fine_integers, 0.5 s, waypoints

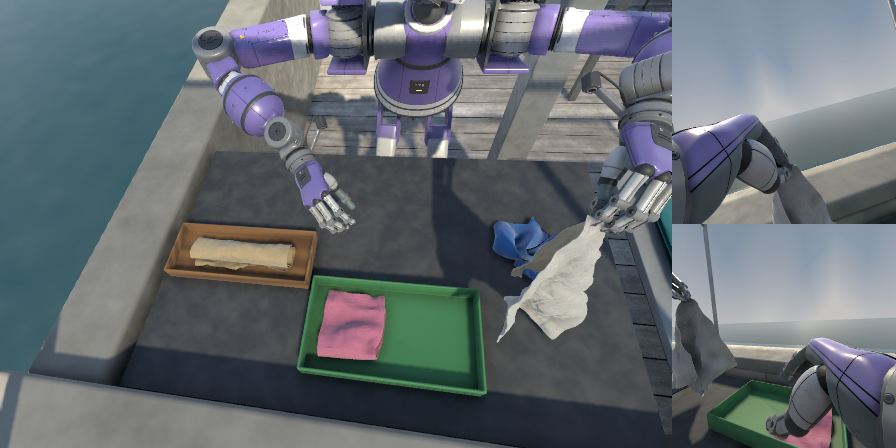R 505 -137 1022, 23 69 -68, 92 7 39, 49, tips 15 15 124, 21 79 125, 4 79 125, -12 79 122. L 603 233 1202, 57 -38 -73, -81 -7 -59, 0, tips 14 -46 122, 19 -54 125, 5 -54 124, -13 -51 122. Base. Camera 908 -39 1647, -51 -17 -85, -14 98 -11
50491,-13697,102156,-16431,-20901,-10911,4942,1492,1462,12423,2127,7887,12525,377,7919,12543,-1250,7946,12171,60323,23262,120244,-19038,20258,-10693,0,1390,-4627,12161,1925,-5409,12477,454,-5444,12399,-1258,-5108,12190,0,0,0

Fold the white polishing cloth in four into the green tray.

50457,-12954,103001,-15400,-20381,-11820,4959,1512,1514,12423,2132,7905,12526,380,7932,12542,-1245,7910,12175,56309,17698,122901,-18451,20860,-12487,0,1750,-6312,11358,1945,-3994,11877,437,-5048,12193,-1259,-5054,12190,-1,-15,0
